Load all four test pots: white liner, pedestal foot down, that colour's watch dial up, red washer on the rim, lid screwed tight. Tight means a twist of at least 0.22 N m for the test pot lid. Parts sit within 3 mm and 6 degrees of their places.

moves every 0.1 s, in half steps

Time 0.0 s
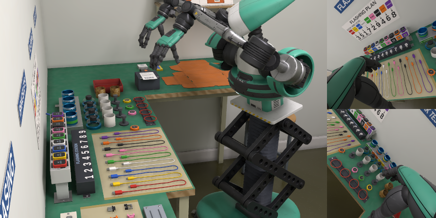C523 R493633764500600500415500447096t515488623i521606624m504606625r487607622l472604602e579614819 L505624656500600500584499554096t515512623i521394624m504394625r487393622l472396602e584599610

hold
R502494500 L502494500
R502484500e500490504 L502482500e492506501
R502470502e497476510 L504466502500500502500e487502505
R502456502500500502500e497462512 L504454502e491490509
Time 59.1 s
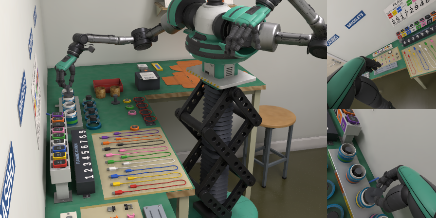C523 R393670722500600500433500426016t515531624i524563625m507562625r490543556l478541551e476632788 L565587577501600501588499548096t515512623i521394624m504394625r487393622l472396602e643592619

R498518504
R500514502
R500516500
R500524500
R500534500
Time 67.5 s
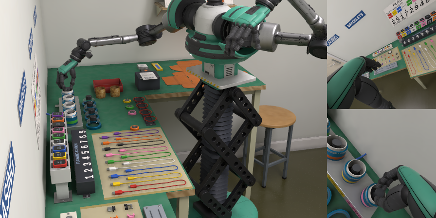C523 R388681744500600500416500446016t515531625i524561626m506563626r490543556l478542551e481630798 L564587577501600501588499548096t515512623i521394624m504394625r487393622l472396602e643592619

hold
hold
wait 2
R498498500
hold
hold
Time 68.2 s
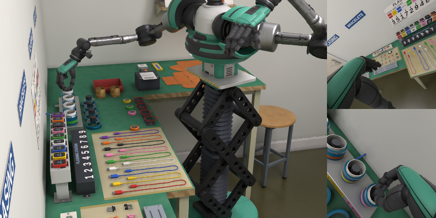C523 R388680744500600500416500446016t515531625i524561626m506563626r490543556l478542551e481630798 L565587577501600501588499548096t515512623i521394624m504394625r487393622l472396602e643592619

hold
Rt500504499i499498499m500498499
Rt500501500i500499500m500499500
Rt500499500i500501500m500501500
R500496500t500498500i500502500m500502500
R500478500500496500500t500498500i500503500m500503500
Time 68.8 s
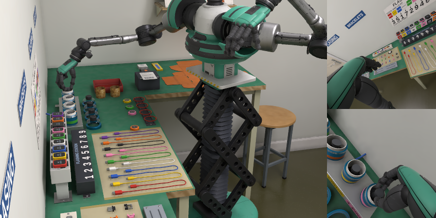C523 R388680744500600500416500445020t515529625i524563626m506565626r490543556l478542551e481630798 L565587577501600501588499548096t515512623i521394624m504394625r487393622l472396602e643592619

R506462501500490500500t500497500i500503500m500503500
R542476498500480500500t500493500i500509500m500507500r500499502l500499501
R583504494498470500500t500488500i500513500m500512500r500498506l501498505
R607520494498462500500t501487500i500514500m500512500l500499504
R613524493500458498500r500499503l500499503
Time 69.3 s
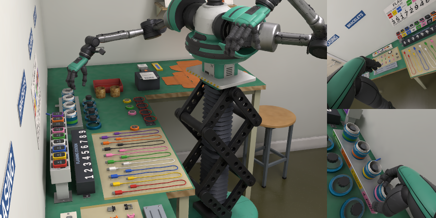C523 R405678743499600500432499427047t515516625i524578626m506578626r490541562l478540555e487625808 L565587577501600501588499548096t515512623i521394624m504394625r487393622l472396602e643592619

R613528493500458498500r500500502l500500502
R613530491500458498500r500500502
R613532491500458498500r500501503
R613532491500458498500r500500502l500500502e535472530
R615532493498458498500r500500502
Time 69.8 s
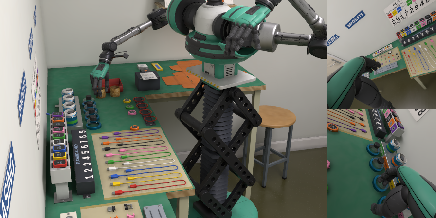C523 R431685740499600501459500409052t515513625i524580626m506580626r490541565l478540557e496613819 L565587577501600501588499548096t515512623i521394624m504394625r487393622l472396602e643592619

R615532493498460498500
R613534493500460498500l501500501
R607534492500460500500
R591534495500466500500
R569530495500476498500l500499501
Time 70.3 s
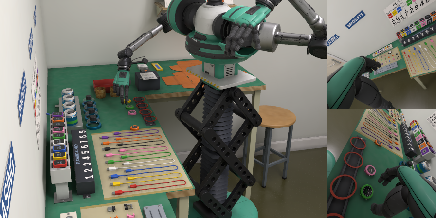C523 R460695739499600500495500400052t515513625i524580626m506580626r490541566l479540559e509617822 L565587577501600501588499548096t515512623i521394624m504394625r487393622l472396602e643592619

R540518498500488498500
R514506499
hold
R498500500
R500504500
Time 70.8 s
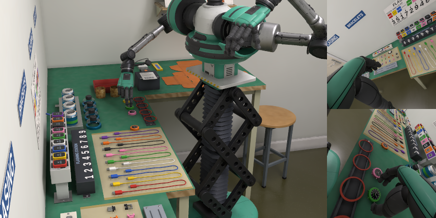C523 R463696738500600500498500400052t515513625i524580626m506580626r490541566l478539560e510618823 L565587577501600501588499548096t515512623i521394624m504394625r487393622l472396602e643592619

R500524500500498500500
R500544502
R498536502e486504495
Re492500497
Rm500501500
